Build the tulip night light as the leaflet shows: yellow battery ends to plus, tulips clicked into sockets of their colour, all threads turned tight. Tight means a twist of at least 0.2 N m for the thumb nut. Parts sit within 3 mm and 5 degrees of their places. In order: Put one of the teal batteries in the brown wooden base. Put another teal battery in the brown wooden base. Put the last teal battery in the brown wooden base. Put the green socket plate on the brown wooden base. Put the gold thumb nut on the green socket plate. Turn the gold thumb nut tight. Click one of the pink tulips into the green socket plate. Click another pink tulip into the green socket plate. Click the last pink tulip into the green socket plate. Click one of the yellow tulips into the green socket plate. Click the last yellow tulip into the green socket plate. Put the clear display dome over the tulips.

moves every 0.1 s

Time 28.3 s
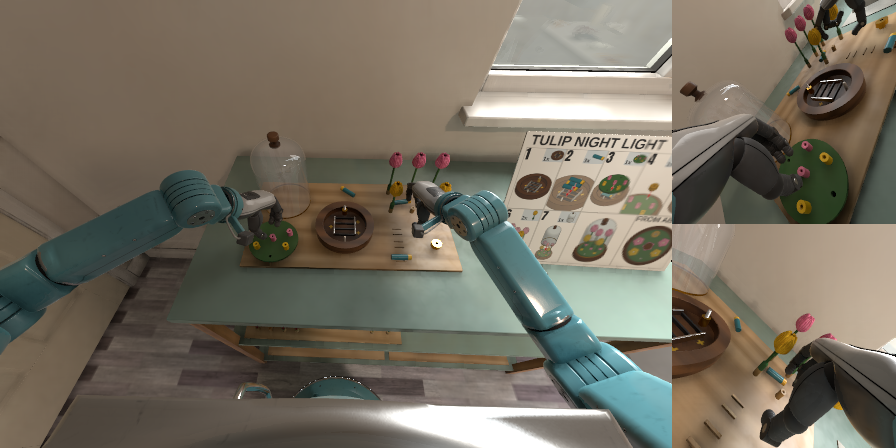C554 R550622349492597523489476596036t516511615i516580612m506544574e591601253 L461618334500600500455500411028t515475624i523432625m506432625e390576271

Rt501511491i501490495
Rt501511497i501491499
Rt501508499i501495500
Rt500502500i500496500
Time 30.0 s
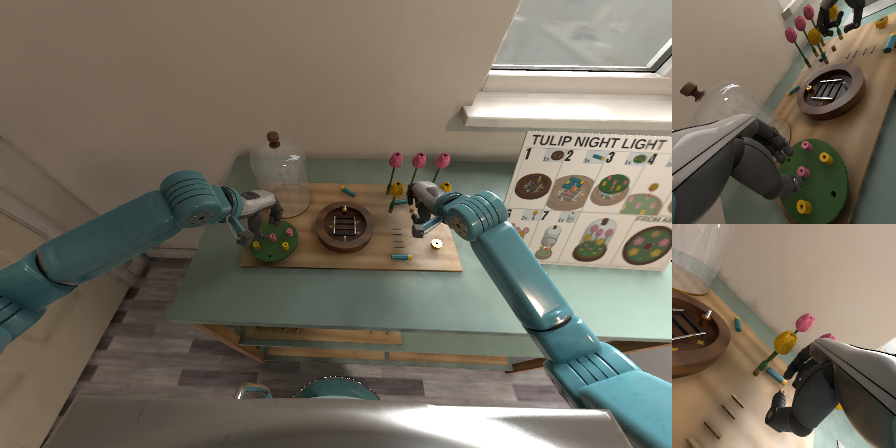C554 R550622349492597523489476596013t517527607i517566608m507544574e591601253 L461618334500600500455500411028t515475624i523432625m506432625e390576271

R500504507500499499500
R500509514499499498500
R499511517498498498500
R499511517498498498500
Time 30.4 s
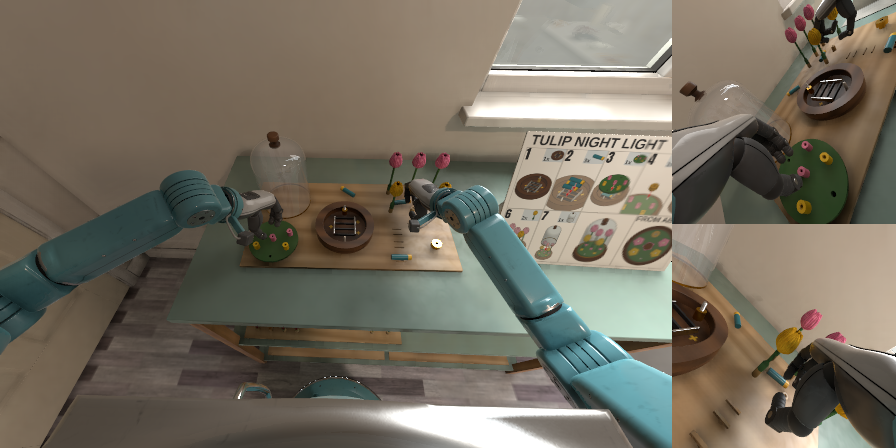C554 R550625354494598521486478597013t517527607i517566608m507544574e590600257 L461618334500600500455500411028t515475624i523432625m506432625e390576271

R500510517499498498500
R500510517499498498500
R499509516
R498508515499499499500
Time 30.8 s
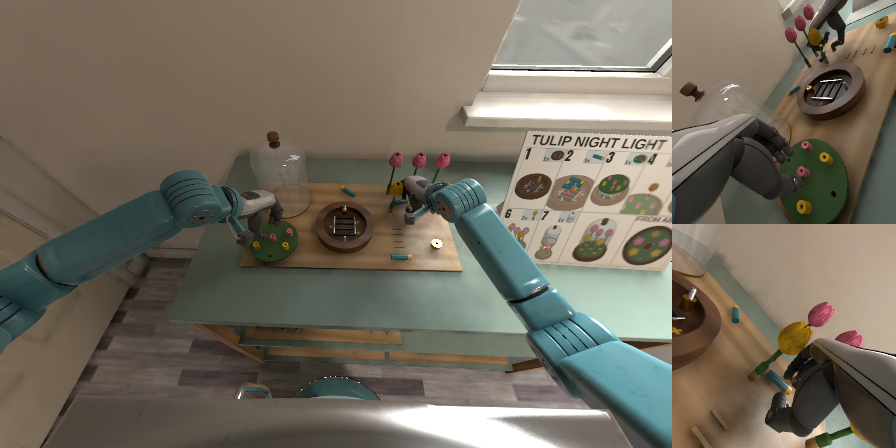C554 R549629361496598519484480597013t517527607i517566608m507544574e587598263 L461618334500600500455500411028t515475624i523432625m506432625e390576271

R498506514
R498504512
R497504510499500499500
R497504508497500499500
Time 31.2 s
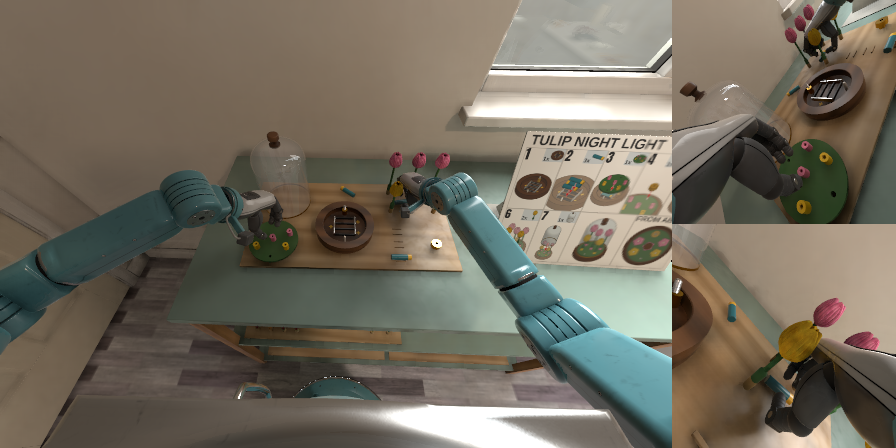C554 R548631366497598517483482597013t517527607i517566608m507544574e584596268 L461618334500600500455500411028t515475624i523432625m506432625e390576271

R498506505494500499500
R499506502493500499500
R500506501492500499500
R499505501493500499500
